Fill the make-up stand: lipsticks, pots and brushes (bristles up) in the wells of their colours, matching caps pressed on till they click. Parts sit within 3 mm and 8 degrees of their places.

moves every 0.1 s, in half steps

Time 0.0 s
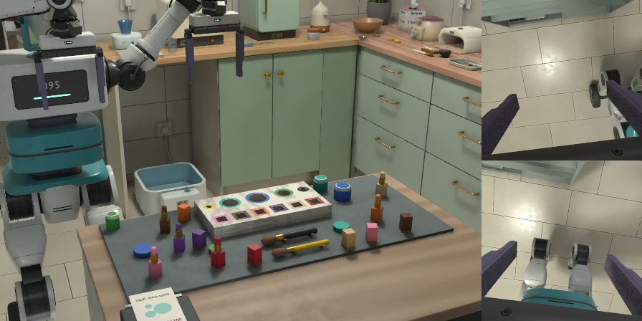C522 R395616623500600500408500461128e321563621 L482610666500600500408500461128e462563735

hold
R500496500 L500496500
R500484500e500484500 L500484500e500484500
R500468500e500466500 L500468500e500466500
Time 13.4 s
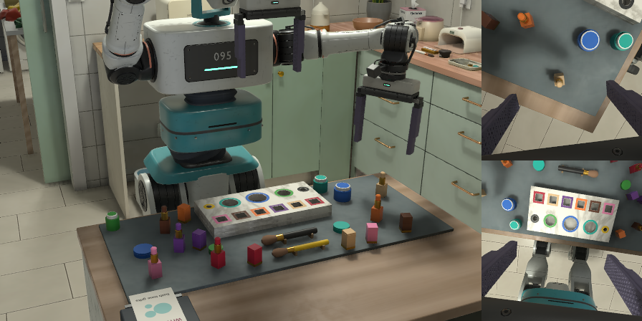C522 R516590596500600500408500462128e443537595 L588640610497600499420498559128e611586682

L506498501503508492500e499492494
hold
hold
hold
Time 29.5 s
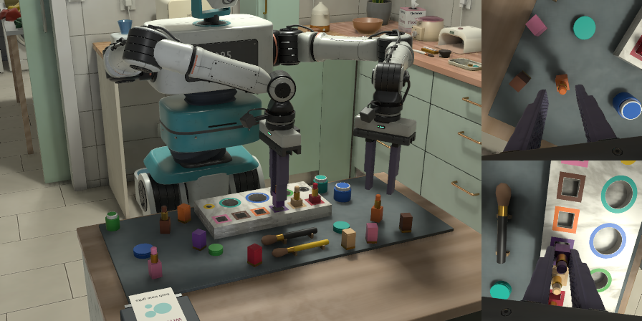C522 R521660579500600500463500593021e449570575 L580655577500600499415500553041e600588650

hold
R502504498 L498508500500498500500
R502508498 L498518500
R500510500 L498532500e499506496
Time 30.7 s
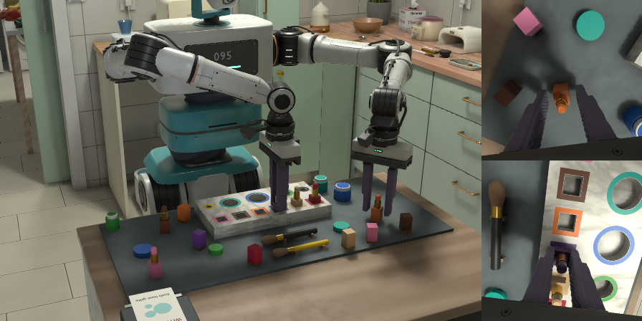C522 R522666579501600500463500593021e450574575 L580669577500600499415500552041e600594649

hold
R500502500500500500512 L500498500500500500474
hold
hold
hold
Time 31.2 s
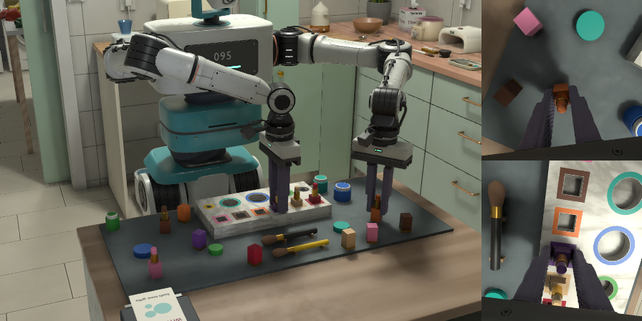C522 R522666579501600500463500593033e450574575 L580669577500600500415500552021e600593649

hold
hold
R500492500 L500494500
R500480500 L500484500500500500490
R498460500 L496464500
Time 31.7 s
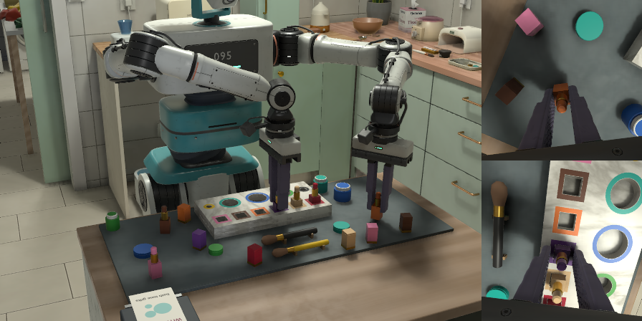C522 R522663579501600500463500593033e450573575 L580666577500600500415500552021e600593649

R498438500 L488442501500502500500
R484432500500496500508 L472428499500508500500e495464495
R458442499500488502500 L450424498500514500500
R430462497500480502500 L430434497502518500500
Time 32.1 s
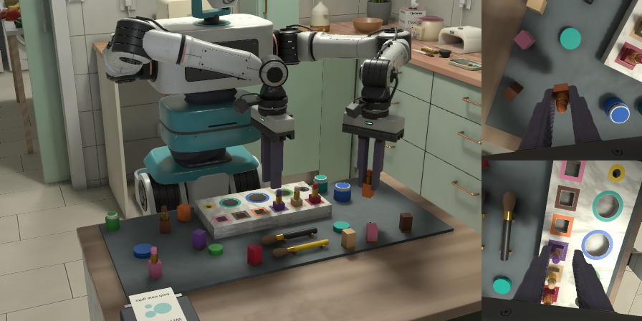C522 R515650578500600500457500590033e444566575 L571651577500600499419500558021e599586648

R405482498500474500500e409480489 L416450496502522500500
R394494497500470500500e394484491 L406466494500524500500
R389498498502470502500 L400478496500526500500
R389504498502470502500 L400488496500526500500
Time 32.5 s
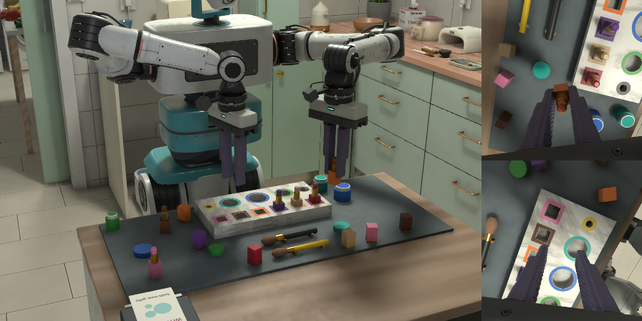C522 R492648578501600500438501579041e422563573 L551644576500600500431500573021e592582640

R390510496502470502500 L400496494500526500500e457490456
R396518497502470502500 L398500493500528502500e453492456
R404528498500472502500 L398500495500528502500e449492457
R424538499500480502500 L400502496500526502500
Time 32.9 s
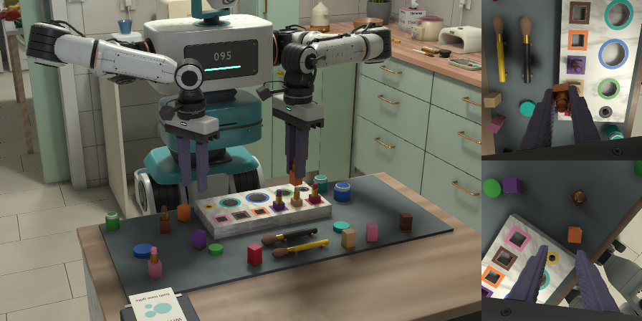C522 R470653578501600500423501563041e399568575 L528644575500600500448500585021e582580631

R452546500500488502500 L404506494500524500500
R476542501500494502500 L418524494500522500500
R492530499 L438546496500516502500
R498518500 L462556499500510502500
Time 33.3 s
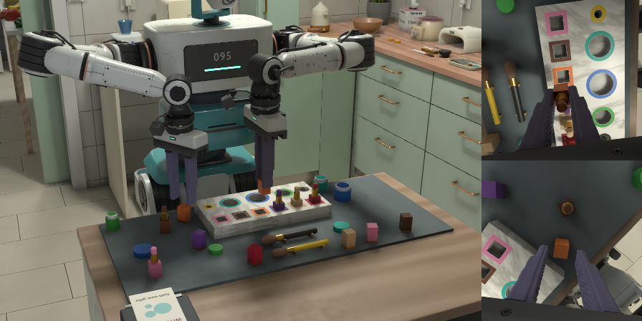C522 R465661578500600500420500560041e393573576 L512651574500600500461500592021e570583623

R500508500500500500500 L484554498
L494544499
L498530500
L500516500
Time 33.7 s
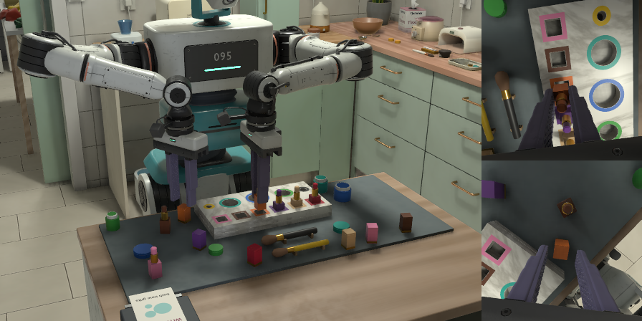C522 R465662578500600500420500560041e393573576 L510659574500600500462500592021e569588621

hold
hold
hold
R500504498 L500502502
R500510498 L498506502e500498500
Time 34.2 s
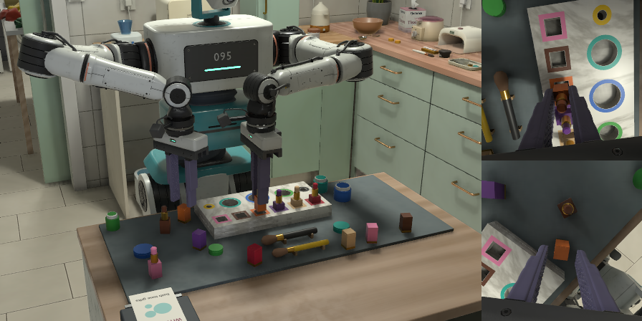C522 R465662577500600500420500560041e393573576 L510660574500600500462500592021e569589621

R500518498 L500510502e500498500
R502524500 L500512500
R500526500 L500516500
R500524500e504504497 L500520500
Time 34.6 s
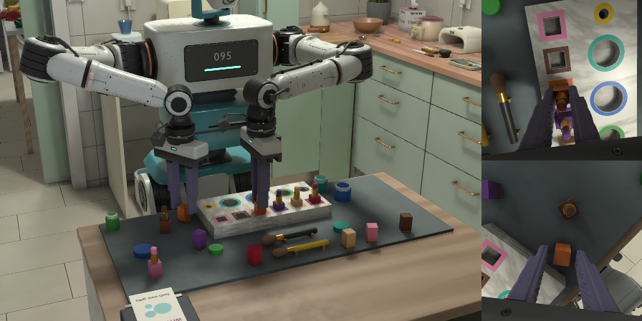C522 R465668577500600500420500560041e394575575 L510663574500600500462500592021e569590621

R500520500 L500520500
R500514500 L500516500
L500510500
R500502500
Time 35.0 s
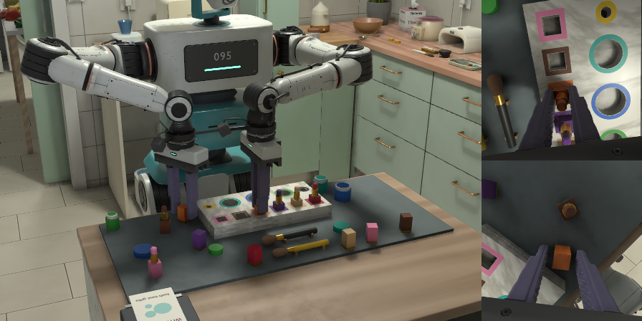C522 R465670578500600500420500560041e395576574 L510665574500600500462500592021e569591621

L500506500500502500500
hold
hold
L500480500
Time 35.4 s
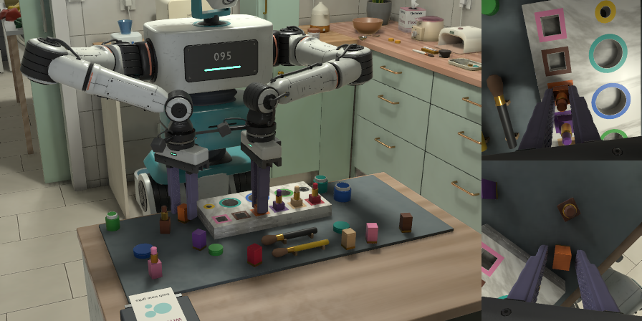C522 R465670577500600500420500560041e395576574 L510665574500600500462500593021e569591621

L498458500
L498466500
L500492500
L500506500
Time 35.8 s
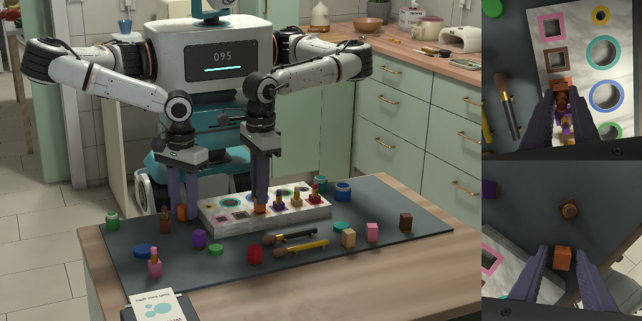C522 R465670577500600500420500560041e395576574 L510660574500600500462500593021e569589621

L500512500
L500518500
L500520500
L500520500
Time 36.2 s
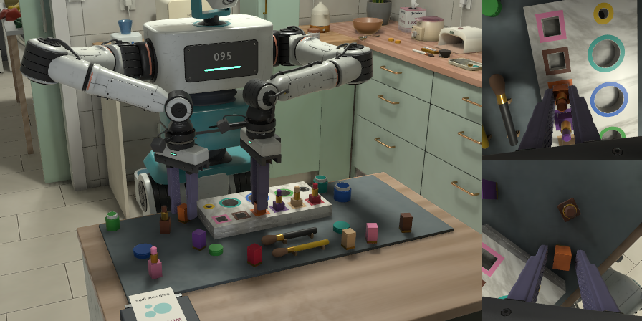C522 R465670577500600500420500560041e395576574 L510664574499600500462500593021e569591621

L500516500
L500508500
L500502500
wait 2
R500500500500502500468 L500502500500500500512
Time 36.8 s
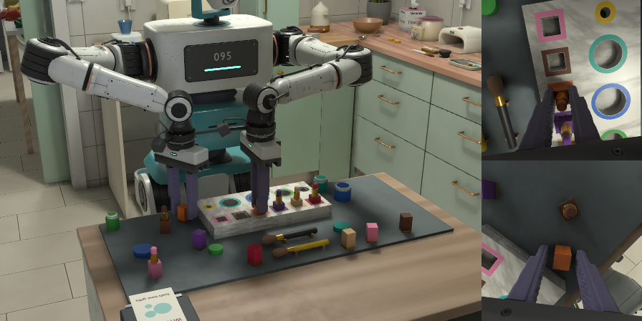C522 R465670577500600500420500560041e395576574 L510665574500600500462500593021e569592621

hold
hold
hold
hold
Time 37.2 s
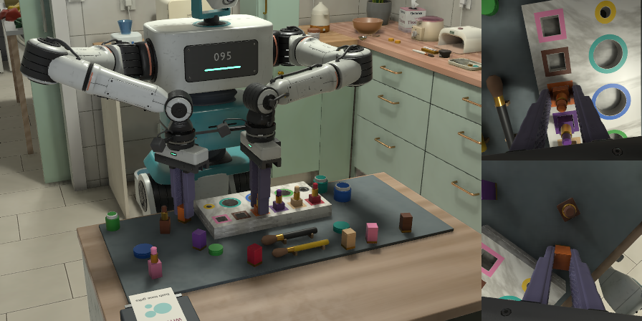C522 R465670577500600500421500561021e395576574 L510665574500600500462500593033e569592621

hold
R500494500 L500494500
R502482500500498500500 L500482500e502484502
R508462499500494500500 L500464500e502476502
R520440499500486500500 L500446500e500470502
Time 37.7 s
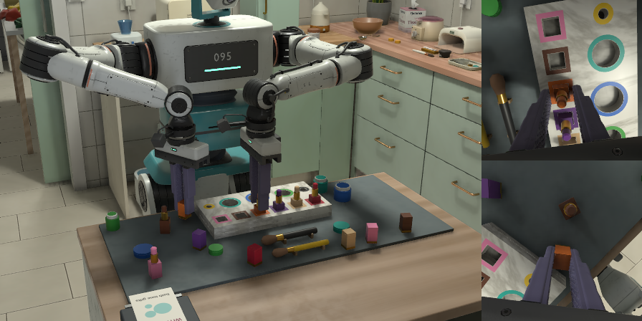C522 R466666577500600500419500559021e395574575 L510661574499600500462500593033e569589621

R534436498502478500500 L507442505500496500530e507468507
R549450498502468502500 L521452513500488500500
R557464497500462500500 L536468521500480500500
R559476497500462500500 L551484529500472500500
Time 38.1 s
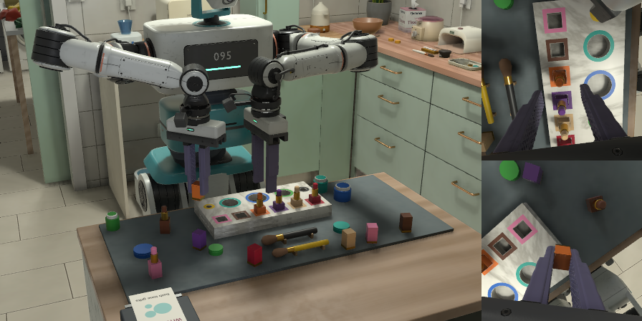C522 R476654577500600500408500540021e403569573 L514651577500600499455501589062e573583624

R559482495500462500500 L560496536502466500500
R559482495500462500500 L564500538502464500500
R559482497500462498500 L564500540502464500500
R557482497498462498500e553492498 L564500540500464500500e552494549
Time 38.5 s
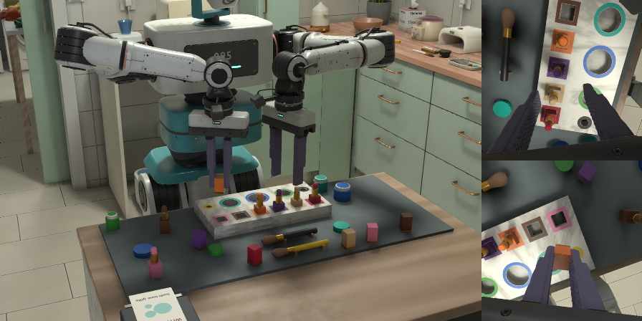C522 R489650576500600501401500511021e415569571 L528650585499600499433500574063e586584634

R557482495498462500500 L564500538500464500500e548490552
R559484495500462500500 L564502538502466500500
R557488497500462498500 L562504538502466500500
R555490497500464498500 L564504538502464498500
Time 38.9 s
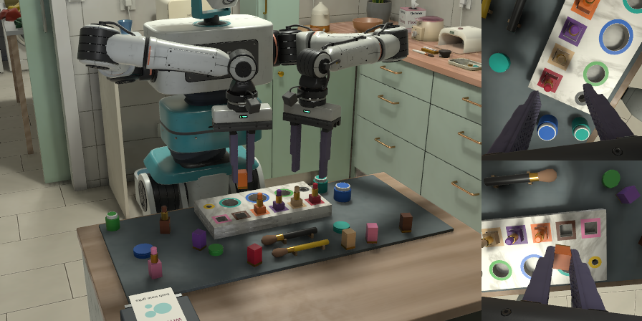C522 R502647575500600500402500482021e427568571 L542651593499600499415500553063e597583646

R547494496500470500500 L564506538502464498500
R539502497498476500500 L564510538500464500500
R527510497498482498500 L562516538500466500500
R512516499 L556522535502468500500
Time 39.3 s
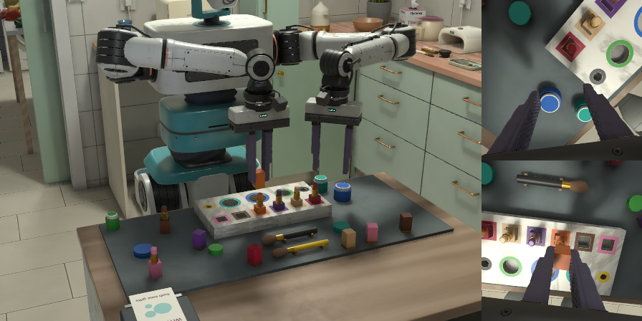C522 R510647574500600500407500463021e436570572 L556653602499600499404500528063e605585660

R502514500 L545528528502474500500
L532536518500482498500e511512528
L519536510500490498500e504506513
L507528505
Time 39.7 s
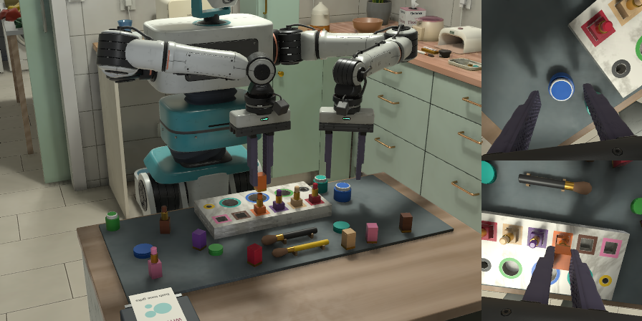C522 R511649574500600500407500463021e436571571 L564660606500600500401500514063e608588667

L502516500
hold
hold
hold
R500504500 L498502500
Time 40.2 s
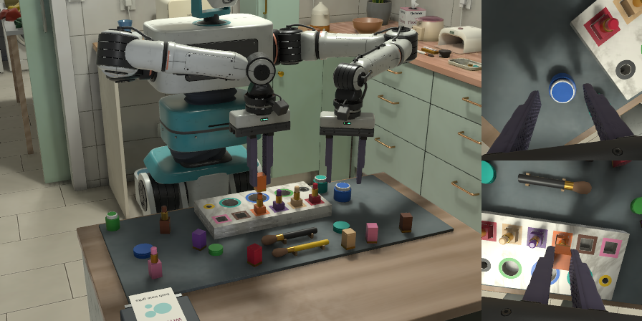C522 R510649574500600500407500463021e436571571 L564662606500600500401500514063e608589667

R500508500 L498506500
R498516500 L498510500
R500522500 L500514500
R500528498 L500518500
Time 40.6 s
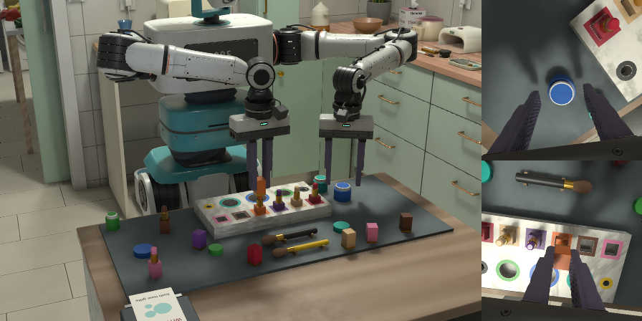C522 R510652574500600500407500463021e436572571 L564664606500600500401500514063e608589667

R500532500 L500518500
R500536500 L500516502
R500536500 L500516502
R500534500 L500512500
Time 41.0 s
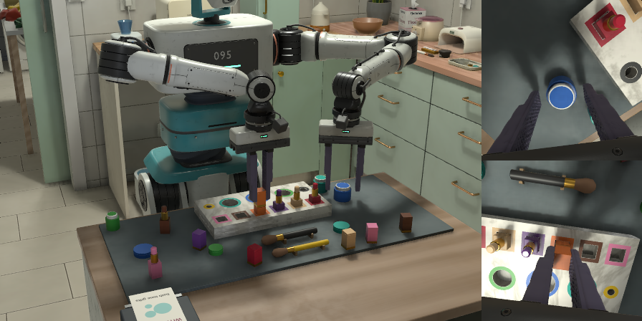C522 R510658574500600500407500463021e437576570 L563668606500600500401500514063e608591666

R500538500 L500508498
R500544500
hold
R498532500
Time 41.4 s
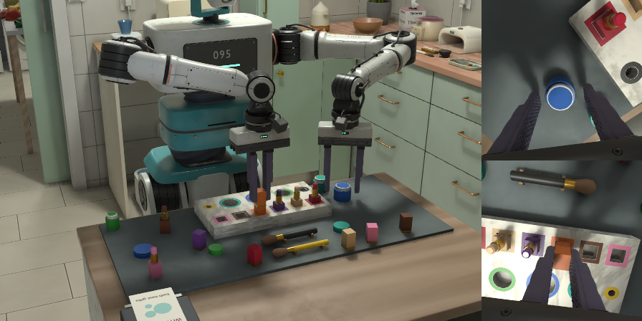C522 R510659574501600499407500463021e437576570 L563669607500600499401500514063e608591666

R498516500e502498502
R498500500e501490504
R498488502e500492502
R500484502
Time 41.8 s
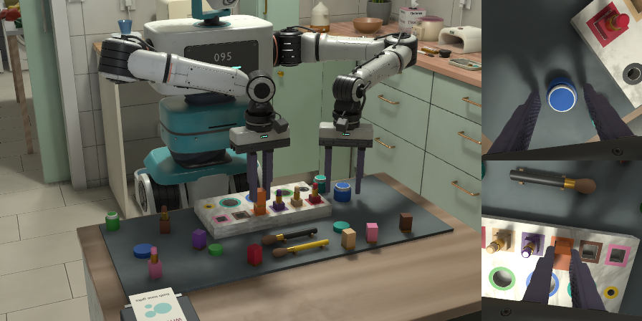C522 R510658574500600500407500463021e437575570 L564669606500600500401500514063e608592666

hold
R500498500
L500502500
hold
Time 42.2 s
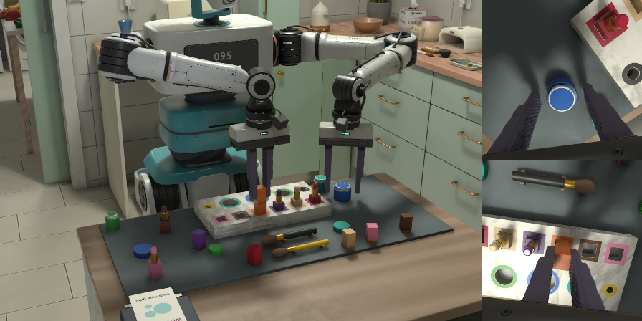C522 R510657574500600500407500463021e436574571 L564669606500600500401500514063e608592666

hold
R500510500
R500518500500500500512 L500500500500500500474
hold
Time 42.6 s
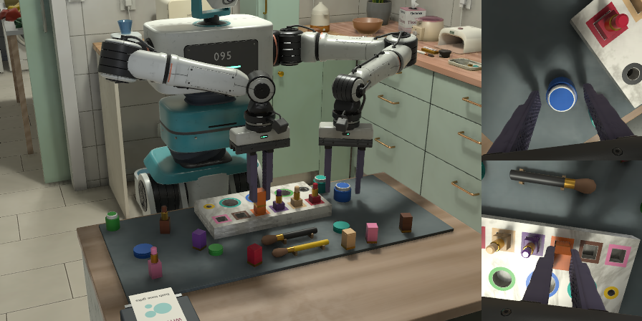C522 R510659574500600500407500463023e437575570 L564669606500600500401500514063e608592666

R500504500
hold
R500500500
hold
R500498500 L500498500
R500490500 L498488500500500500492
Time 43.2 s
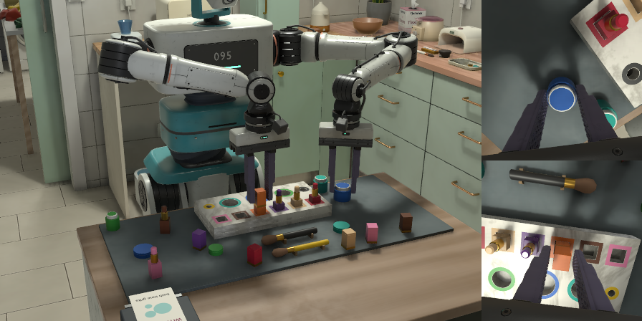C522 R510659574500600500407500463033e437575570 L564669606500600500401500514042e608592666

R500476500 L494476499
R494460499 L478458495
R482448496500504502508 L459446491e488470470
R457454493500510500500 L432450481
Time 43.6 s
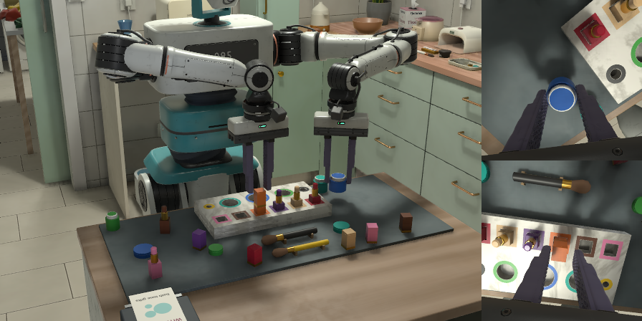C522 R509651574500600500407500464033e434572571 L559660605500600499401500514042e606588663

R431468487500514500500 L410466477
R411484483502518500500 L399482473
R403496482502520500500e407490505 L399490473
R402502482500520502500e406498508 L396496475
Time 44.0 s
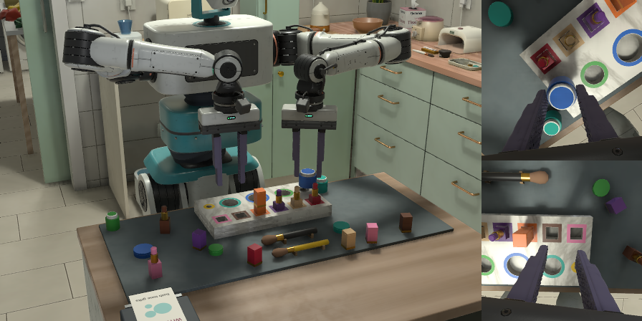C522 R491646571501600500403501477041e416569571 L538655600501600500401501514042e597584646

R403502484500520502500e405502514 L398498475
R402504482502522502500 L402500476
R403506482502522500500 L412504477
R411512483500518500500 L430510481e449502457
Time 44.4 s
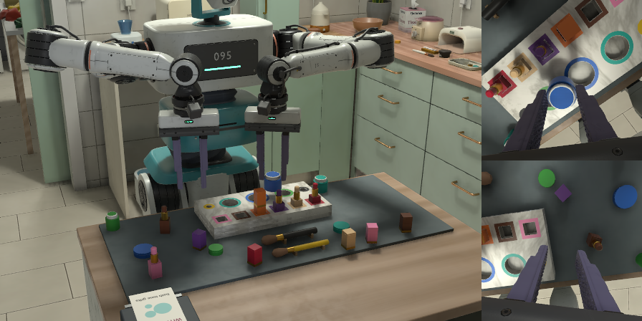C522 R469647567501600500400501493041e395571576 L517655595501600500401501514042e582584630

R423518486500516502500 L447516487e461500471
R445526491500512502500 L473518493
R465530494500508502500 L492518497
R482526496
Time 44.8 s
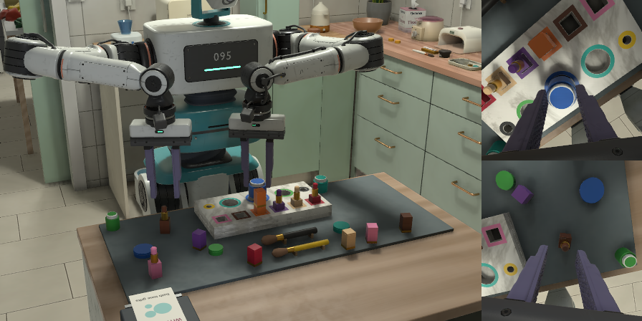C522 R456653565501600500400501502041e383576580 L509659593500600500401500513042e576585626

R494518497
R500510500
hold
hold
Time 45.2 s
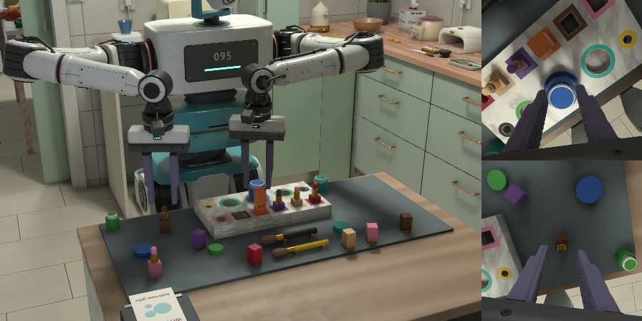C522 R456655564500600500400500502041e383577580 L509659593500600500401500514042e576585626

hold
R502508498 L500502500
R502518498500498500500
R500530498 L500506500
R500538500500498500500 L500510500
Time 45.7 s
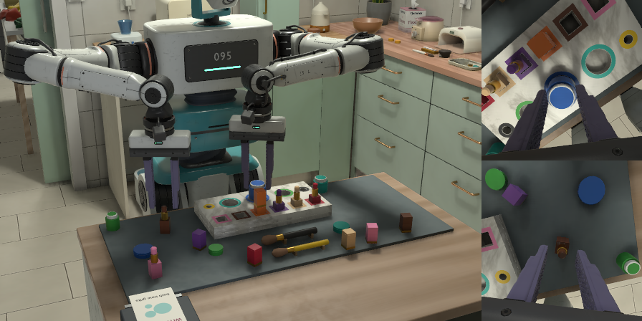C522 R456659564500600500400500501041e383578579 L509660593500600500401500514042e576585626

R500544500 L500518500
R500542500e505508495 L500520500
R500532500 L500520500
R500522500 L500516500
